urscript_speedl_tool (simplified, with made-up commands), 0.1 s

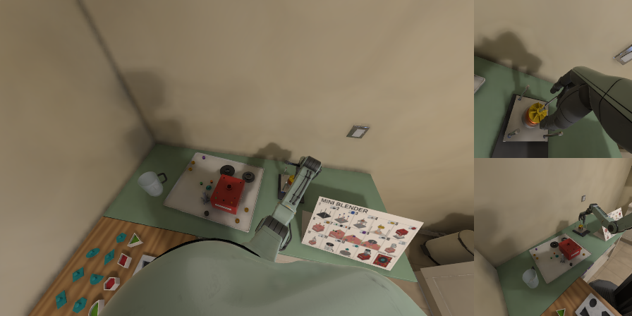R 368 778 554, -1 100 4, 51 -3 86, 51, tips 19 12 151, 27 104 153, 6 62 130, -13 48 80. Base. Head -29 49. Camera 953, 0 76 65, 100 0 0

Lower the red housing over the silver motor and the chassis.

speedl(in_tool([0.000, 0.000, 0.000, 0.00, 0.00, 0.00]), a=5)
rq_move(73)
set_thumb([0.007, -0.021, -0.009])
set_index([-0.033, 0.013, -0.015])
set_middle([-0.006, 0.004, -0.049])
set_ring([0.000, 0.000, 0.000])
set_base([0.000, 0.000, 0.00])
set_head([0.00, 0.00])
